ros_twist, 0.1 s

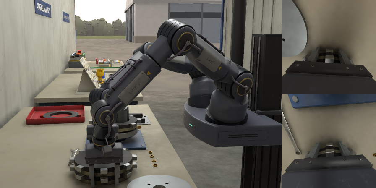R 538 183 835, -1 8 -100, -100 -3 1, 63. L 531 388 835, 1 -9 -100, 100 3 1, 62. Base. Camera 516 1374 1289, -10 -98 -18, -100 10 0

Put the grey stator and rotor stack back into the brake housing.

right_twist: {linear: {x: 0.003, y: 0.004, z: 0.000}, angular: {x: 0.00, y: 0.00, z: 0.00}}
right_gripper: {position: 0.062}
left_twist: {linear: {x: -0.004, y: -0.018, z: 0.000}, angular: {x: 0.00, y: 0.00, z: 0.00}}
left_gripper: {position: 0.062}
cmd_vel: {linear: {x: 0.000, y: 0.000}, angular: {z: 0.00}}
